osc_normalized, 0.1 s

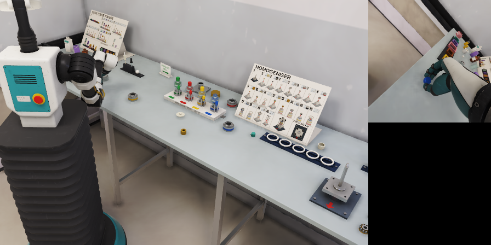R 568 -87 44, 0 0 -100, 46 89 0, 16, tips 15 31 125, 25 61 126, 6 62 126, -10 41 62, -21 39 56. Base. Camera -1261 -578 1017, 84 -1 -55, 0 -100 2

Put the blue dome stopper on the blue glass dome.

[-0.013, -0.159, 0.044, 0.000, -0.002, -0.095, 0.98, 0.000, 0.000, 0.000, 0.000, 0.000, 0.000, 0.000, 0.000, 0.000, 0.000, 0.000, 0.000, 0.000, 0.000, 0.000, 0.000, 0.000, 0.000]
